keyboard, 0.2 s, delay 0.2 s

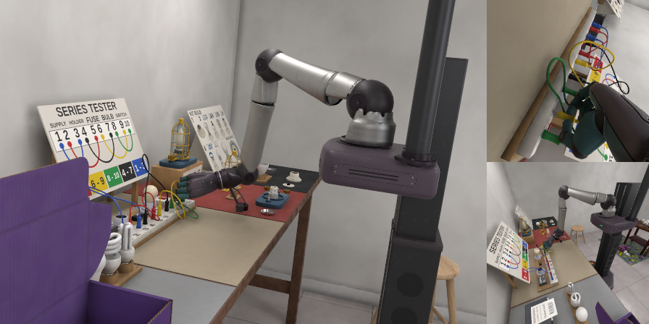R -174 448 1528, -82 36 44, -47 0 -88, 1, tips 17 35 106, 19 56 108, 7 45 62, -10 43 56, -22 42 51. Base. Camera 506, 2 21 98, 100 -9 0

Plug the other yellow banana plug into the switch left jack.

> d1 f4 x1 thumb 0 3 -2 index 0 -3 -2
